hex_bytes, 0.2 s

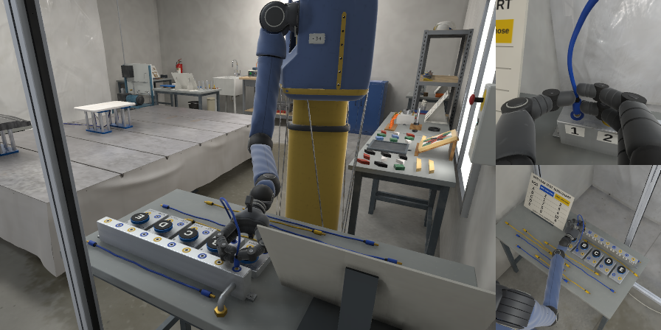R -31 491 680, -29 20 -94, -95 7 31, 3, tips 0 -16 159, 15 6 160, -15 13 160. Base. Camera 605, 0 34 94, 100 0 0

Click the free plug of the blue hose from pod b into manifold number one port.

7CF80B81B800800800FFF800800800800800800800800800800800800
